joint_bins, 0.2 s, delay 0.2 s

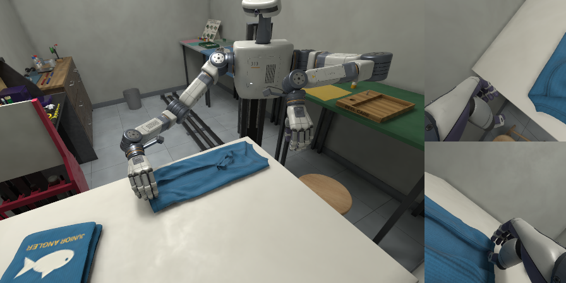R joints 47 38 -6 49 93 -55 -66, 740 -444 835, 51 29 -81, 71 40 59, 23, tips 15 28 124, 21 66 126, 4 65 125, -13 66 122, -27 68 110. L joints 100 27 -96 107 61 -83 88, 561 44 903, 0 0 -100, -100 -8 0, 42, tips 15 -18 124, 21 -75 126, 4 -76 125, -12 -76 122, -27 -78 109. Torso joints 568. Base. Camera 1184 -205 1362, -81 -6 -58, -4 100 -5

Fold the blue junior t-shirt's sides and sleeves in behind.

124 133 130 135 129 125 133 62 128 128 128 128 128 128 128 128 128 128 128 128 128 128 128 128 128 128 128 128 128 128 112 128 128 128 128 128 128 128 128 128 128 128 128 128 128 128 128 128 128 128
